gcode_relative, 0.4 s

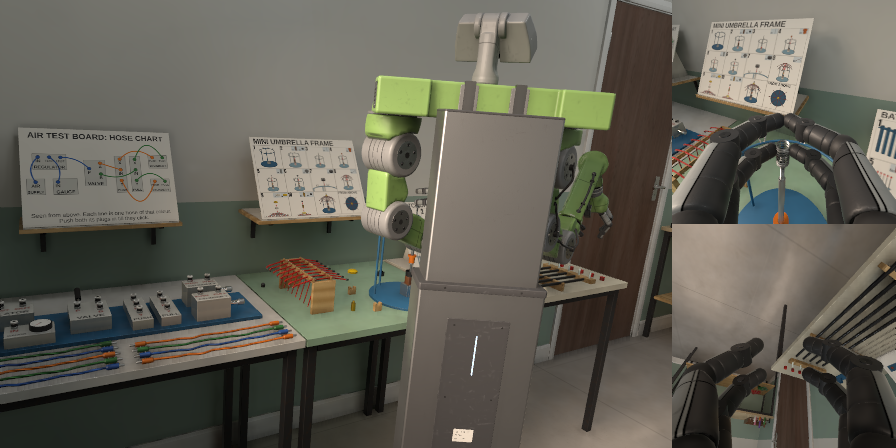R 428 -519 303, 35 -31 -88, 53 84 -9, 39, tips 18 -28 147, 18 27 146, -18 27 146, -18 -27 146. L 514 38 364, 60 78 -18, 80 -61 0, 0, tips 19 6 146, 18 -7 146, -18 -14 147, -18 13 147. Base. Camera -1236 337 639, 98 -1 -22, 0 -100 7

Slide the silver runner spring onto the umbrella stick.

T2 G91 G1 X-0.4 Y0.6 Z-22.3
